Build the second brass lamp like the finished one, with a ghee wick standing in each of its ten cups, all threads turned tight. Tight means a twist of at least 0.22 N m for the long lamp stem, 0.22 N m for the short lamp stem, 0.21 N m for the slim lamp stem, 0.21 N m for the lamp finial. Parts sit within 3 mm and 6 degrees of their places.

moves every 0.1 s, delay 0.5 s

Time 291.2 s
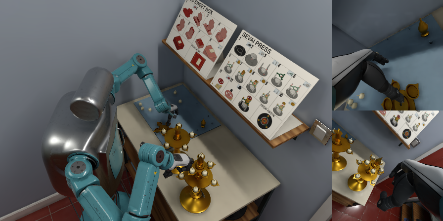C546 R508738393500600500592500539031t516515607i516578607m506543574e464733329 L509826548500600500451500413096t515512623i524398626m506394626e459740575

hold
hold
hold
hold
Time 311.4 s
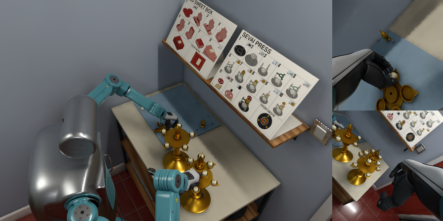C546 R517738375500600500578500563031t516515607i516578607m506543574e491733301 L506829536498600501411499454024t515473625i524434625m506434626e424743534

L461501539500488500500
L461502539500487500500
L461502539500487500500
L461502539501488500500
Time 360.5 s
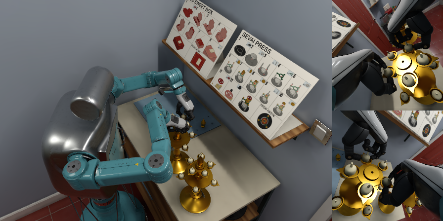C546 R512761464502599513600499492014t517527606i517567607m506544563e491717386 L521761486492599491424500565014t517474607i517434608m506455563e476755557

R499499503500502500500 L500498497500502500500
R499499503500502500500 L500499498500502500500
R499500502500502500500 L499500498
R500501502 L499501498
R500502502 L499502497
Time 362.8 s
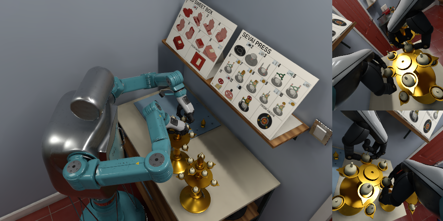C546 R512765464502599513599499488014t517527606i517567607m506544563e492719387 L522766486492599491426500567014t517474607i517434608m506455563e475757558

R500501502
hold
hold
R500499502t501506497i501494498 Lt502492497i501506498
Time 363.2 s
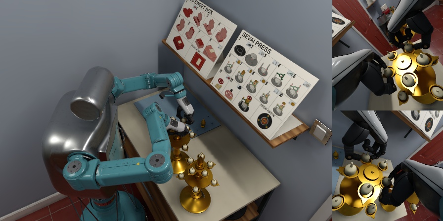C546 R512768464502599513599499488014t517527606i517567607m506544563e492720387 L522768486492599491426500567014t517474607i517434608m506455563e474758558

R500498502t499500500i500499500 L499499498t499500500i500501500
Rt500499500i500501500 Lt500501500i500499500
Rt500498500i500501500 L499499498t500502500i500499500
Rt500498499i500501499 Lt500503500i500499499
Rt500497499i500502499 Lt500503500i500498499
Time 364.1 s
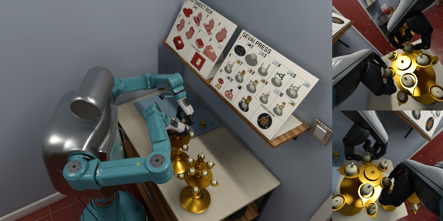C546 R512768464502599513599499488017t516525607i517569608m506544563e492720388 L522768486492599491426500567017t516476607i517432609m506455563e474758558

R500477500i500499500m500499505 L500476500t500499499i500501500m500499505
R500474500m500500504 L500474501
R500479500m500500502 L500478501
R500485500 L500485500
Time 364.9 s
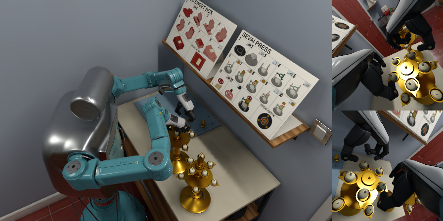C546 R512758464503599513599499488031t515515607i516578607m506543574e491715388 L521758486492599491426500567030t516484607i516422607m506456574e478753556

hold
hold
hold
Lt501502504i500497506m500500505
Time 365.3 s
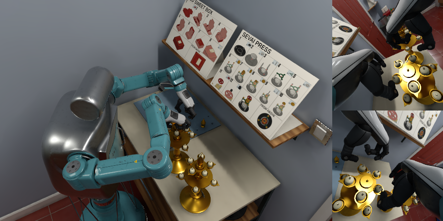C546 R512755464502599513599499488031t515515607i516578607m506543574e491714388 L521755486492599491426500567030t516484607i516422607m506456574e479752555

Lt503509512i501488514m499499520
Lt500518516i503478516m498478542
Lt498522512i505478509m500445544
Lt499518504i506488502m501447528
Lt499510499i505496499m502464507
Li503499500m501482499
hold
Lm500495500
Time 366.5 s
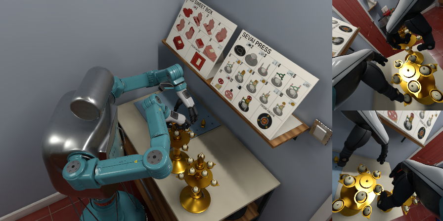C546 R512755464502599513599499488031t515515607i516578607m506543574e491714388 L521755486492599491426500567096t516512623i523393624m506395625e479752555

R506482466496483500500 L508515514501482500500t499488500i500513500m500512500
R506482465496482500500 L509516515501481500500t500494500i500512500m500512500
R506481465496482500500 L509516515501481500500t500496500i500505500m500505500
R506481464496482500500 L509516515501481499500t500498500i500504500m500505500
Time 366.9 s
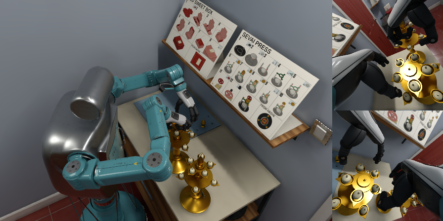C546 R512753460501599512600499497031t515515607i516578607m506543574e490713382 L523757488493599490421500561076t516497624i523406625m506406625e477753557

R506482466496483499500 L509516515501480499500t500495500m500502500
R505485471497485499500 L509516516501480500500t500499500
R504488478497488499500 L509516515501481500500t500495500i500503500m500503500
R503492484498492500500 L509516515502481500500t500501500i501500500m500501500
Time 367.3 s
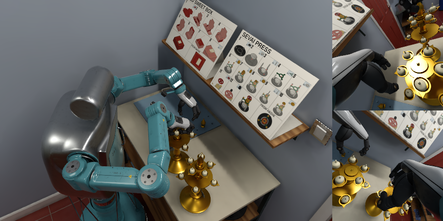C546 R515745445499600506597499523031t515515607i516578607m506543574e486712364 L527764494496599490407500537053t515487624i523420625m506419625e473755560

R502495490499496500500 L509515515502481500500
R501498496499498500500 L509516515501481500500i500499500
L509516515501480500500
L510516516501480500500
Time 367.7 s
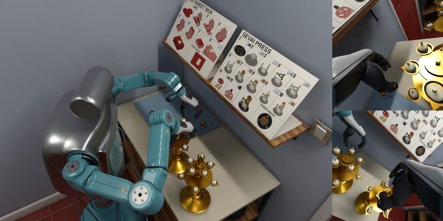C546 R517738432500600501590499544031t515515607i516578607m506543574e481713352 L531771500499600490400500509047t515483624i523422625m506421625e471757562

L510516515501481500500
L509516515502481500500
L509516515502481500500
L509516515501481501500
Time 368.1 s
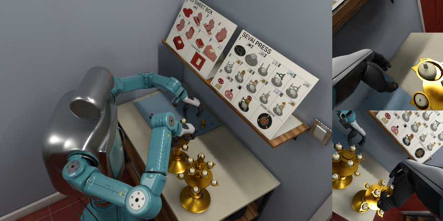C546 R517737430500600500588500547031t515515607i516578607m506543574e480713351 L535777507501600492402500480048t515484624i524422625m506422625e471760560

L509516515501480501500
L509516515501480500500
L510516514501481500500
L510516515501481501500
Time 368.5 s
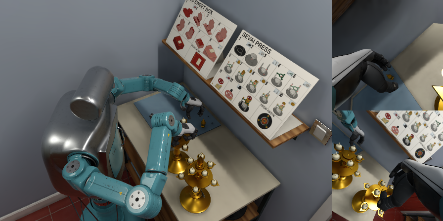C546 R517737430500600500588500547031t515515607i516578607m506543574e480713351 L539784514503600494412500453048t515484624i524422625m506422625e472763558

L510515515501481501500
L509515515501481500500e507502490
L509516515501481500500e508501490
L509516515501480501500
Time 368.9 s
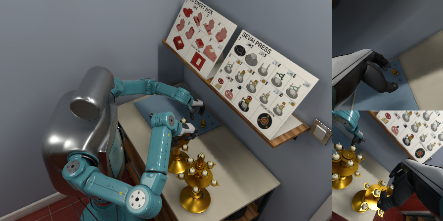C546 R517737430500600500588500547031t515515607i516578607m506543574e480713351 L543791520503600496429500430048t515485624i524422625m506422625e474766553

L509516515501480501500
L510515515501481500500
L510515515501481500500
L510516515500481501500
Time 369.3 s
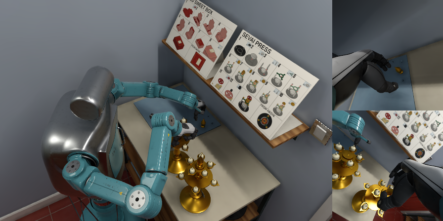C546 R517737430500600500588500547031t515515607i516578607m506543574e480713351 L547798527503600498452500412048t515485624i524422625m506422625e477767549

L509516515500481501500
L510516515500481500500
L510514514501482500500
L508513513501484501500
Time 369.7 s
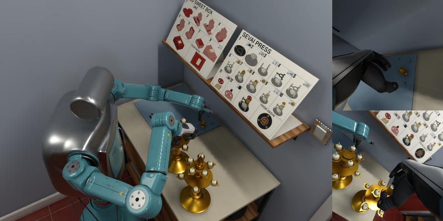C546 R517737430500600500588500547031t515515607i516578607m506543574e480713351 L551804533502600499479500402048t515485624i524422625m506422625e481768542

L506510510500488500500
L504507507500491500500
L503504504500495500500
L501502502
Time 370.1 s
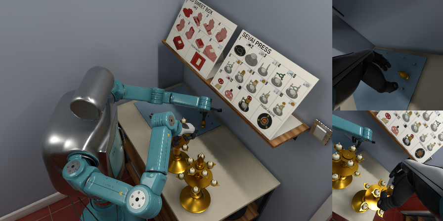C546 R517737430500600500588500547031t515515607i516578607m506543574e480713351 L555811540501600500507499400048t515485624i524422625m506422625e486766533

hold
hold
L500500500
L500502500
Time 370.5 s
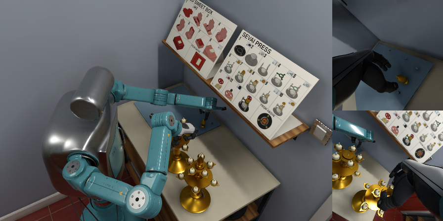C546 R517737430500600500588500547031t515515607i516578607m506543574e480713351 L557815543500600499521499402048t515485624i524422625m506422625e490762527

L500510500
L500519501
L501526501
L501528500
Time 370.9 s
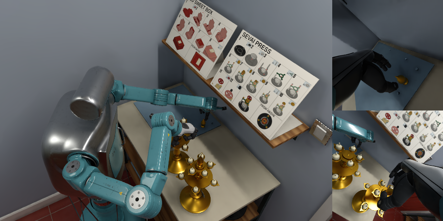C546 R517737430500600500588500547031t515515607i516578607m506543574e480713351 L557815543500600499521499402048t515485624i524422625m506422625e490762527

L500524500
L500517500
L500511500
L500507500
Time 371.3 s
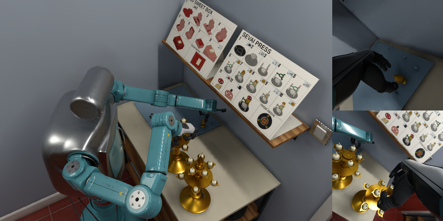C546 R517737430500600500588500547031t515515607i516578607m506543574e480713351 L557822543500600499521499402048t515485624i524422625m506422625e490763524

hold
hold
hold
hold
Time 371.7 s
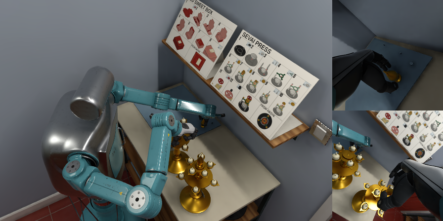C546 R517737430500600500588500547031t515515607i516578607m506543574e480713351 L557830543500600499521499402048t515485624i524422625m506422625e492762519

hold
L500501501
hold
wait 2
Lt500495500i500505500m500505500
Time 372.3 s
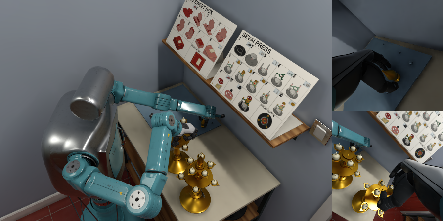C546 R517737430500600500588500547031t515515607i516578607m506543574e480713351 L557831543500600500521500402048t515485624i524422625m506422625e492762518

hold
Li500505500m500505500
Lt500496500i500505500m500505500
Li500505500m500505500
Lt500497500i500505500m500505500
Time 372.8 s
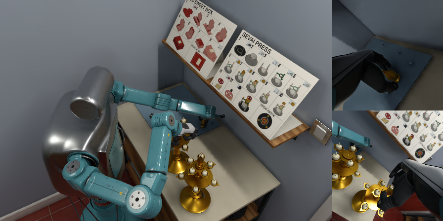C546 R517737430500600500588500547031t515515607i516578607m506543574e480713351 L557831544500600500521500402046t515484624i524423625m506423625e492762518

Lt500497500i500505500m500505500
Lt500496500i500505500m500505500
Lt500496500i500505500m500505500
Lt500499500i500499500m500505500
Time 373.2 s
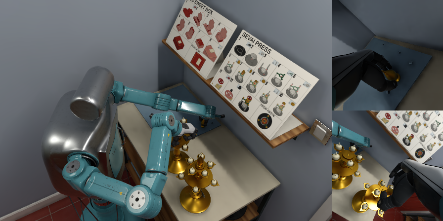C546 R517737430500600500588500547031t515515607i516578607m506543574e480713351 L557831544500600499521500402033t515478624i524430625m506430625e492762518

Lt500496499i500503499m500502499
Lt501487497i499507498m500505497
Lt501483496i499509498m500507497
Lm500507497
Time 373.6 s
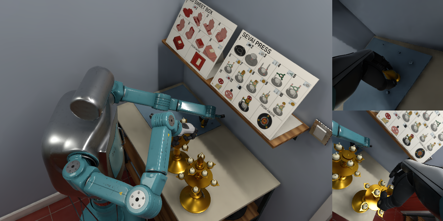C546 R517737430500600500588500547031t515515607i516578607m506543574e480713351 L557831544500600500521500402026t515475624i524435626m506435626e492762518

R497501497500498500500 L501497500t502484496i499509498m500508497
R493502492500494500500 L501493500
R488503486500489500500e489506480 L500487500i498509497e498503505
R483504480500485500500 L498482499e494506519
R482505479500484500500 L496475494500504500500t501483495i498509497e490510529
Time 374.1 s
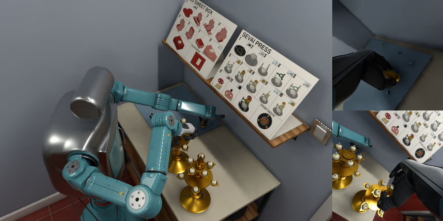C546 R517737430500600500588500547031t515515607i516578607m506543574e480713351 L557831544500600500521500402023t515474624i524435626m506436625e492762518

R485505482500487501500 L492471489500509501500t502480494i498510497m499509497e485513533
R487503486500489501500 L490467485500512500500t502478493i498512496m499510496e485509529
R490503488500491500500 L486465481500515500500t502477493
R493502491500493500500 L485463477500518500500e488500525
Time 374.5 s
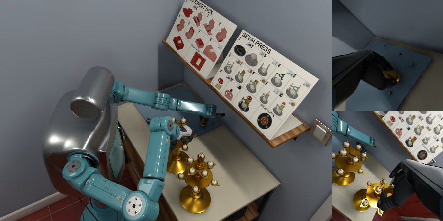C546 R512738424501600500580500560031t515515607i516578607m506543574e476716343 L558826543501600499521499402023t516474624i524436625m507437625e491763522

R496501495 L485464476500519500500e495482531
L484466477500518501500e500466534
L483466478499518502500e502461529
L483466476499519502500e501463522
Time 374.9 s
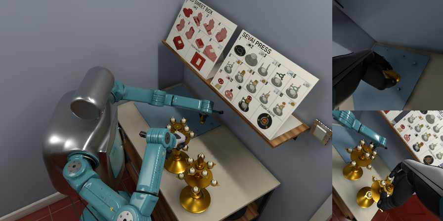C546 R507740418501600500569500573031t515515607i516578607m506543574e470720336 L553813537501600500505500400022t516473624i524436625m506437625e485767535

R500500500 L483465475499519501500e501466516
L483465476500519501500e501468513
L484464476500519501500e502465509
L484464476499519501500e501462508
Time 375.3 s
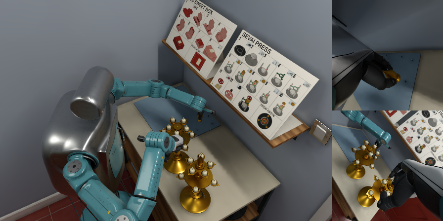C546 R506740417500600500567500575031t515515607i516578607m506543574e469721335 L547798527501600500477501403022t516473624i524436625m506437625e483757547

L484463476499519501500e500460506
L483464475500519501500e499459504
L484464475500519501500e498458501
L484464476499519501500e495458501
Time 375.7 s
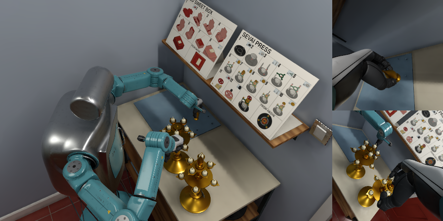C546 R506740417500600500567500575031t515515607i516578607m506543574e469721335 L540783517501600501451501413022t516473624i524436625m506437625e484743553

Re500500500 L484464476499519501500e493459499
L484464476500519501500e494468499
L484464476500519500500e495476498
L484464476500519500500
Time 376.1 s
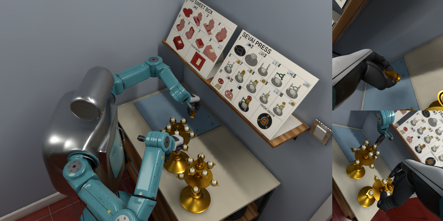C546 R506740417500600500567500575031t515515607i516578607m506543574e469720335 L533768507501600500429501430022t516473624i524436625m506437625e483726555

L484465476500519500500t501477493
L484467476500519501500
L485470476499518501500
L485475476499518500500
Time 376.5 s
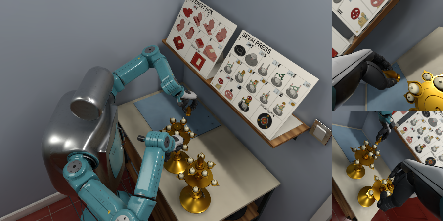C546 R506740417500600500567500575031t515515607i516578607m506543574e469720335 L526753497500600500412500452022t516473624i524436625m506437625e481712554

L485491477500518500500
L486509479500516500500
L490525485500512501500
L494532491500507501500e504513503
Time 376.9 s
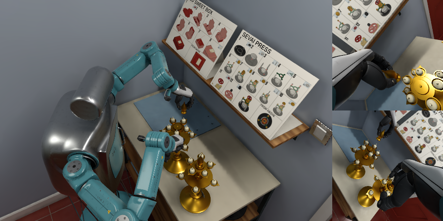C546 R506740417500600500567500575031t515515607i516578607m506543574e469720335 L519740486500600500402500478022t515473624i524436625m506437625e480706552

L497529496499503500500e502512504
L499520498e501508503
L500510500500501500500
L500503500
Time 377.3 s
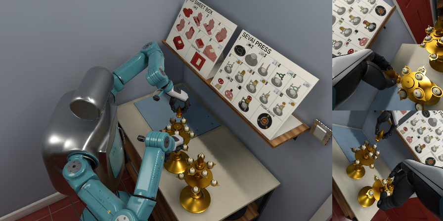C546 R506740416500600500567500575031t515515607i516578607m506543574e469720335 L513742478500600500400500501022t515473624i524436625m506437625e482707550

hold
hold
L500500500
L501501500499500500500
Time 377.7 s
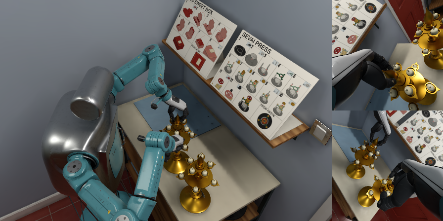C546 R506740417500600500567500575031t515515607i516578607m506543574e469720335 L513751477500600500400500505022t515473624i524436625m506437625e483710551

L501502500
L501503500
L500504500
L500504500
L500504500
L500504500
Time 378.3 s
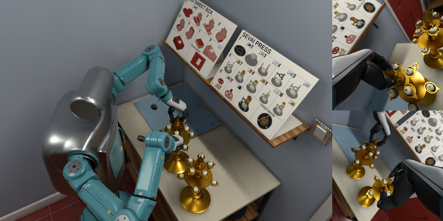C546 R506740416500600500567500575031t515515607i516578607m506543574e469720335 L513752477500600499400500505022t515473624i524436625m506437625e483711551

L500503500
hold
hold
hold
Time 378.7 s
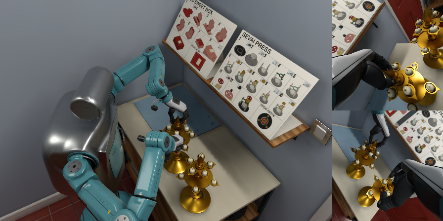C546 R506740417500600500567500575031t515515607i516578607m506543574e469720335 L513754477500600499400500505022t515473624i524436625m506437625e483712551

hold
hold
hold
R500500500 L499499499
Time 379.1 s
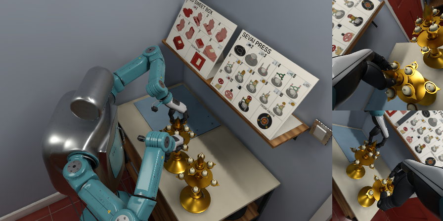C546 R506740417500600500567500575031t515515607i516578607m506543574e469720335 L513755477500600499400500505022t515473624i524436625m506437625e483713552

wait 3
L499499499500504500500t500479493
L499499498500511500500t500482495i499510497m500508497
L499499498500527500500t500483495
L498499499500542500500t501485496i499509498m500507497
L498499499500549500500t502486496i499508498
L499499499500550500500e486514518
L499499499500551500500t502487497
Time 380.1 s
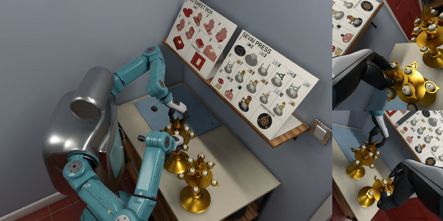C546 R506740417500600500567500575031t515515607i516578607m506543574e469720335 L513755477500600500401500512022t514473624i524436625m506437625e482713553

L499499499499551500500
L499499500499550500500
L499499500500550499500t503487497i499507498m500507498
L499500500500550499500m500506498
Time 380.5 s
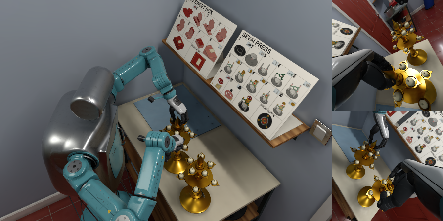C546 R506740417500600500567500575031t515515607i516578607m506543574e469720335 L513755476499600501429499570023t513473624i524436626m506436625e476720562

L499500500500551500500e524505471
L499500500500551500500
L499499500501550500500
L499500500501550500500
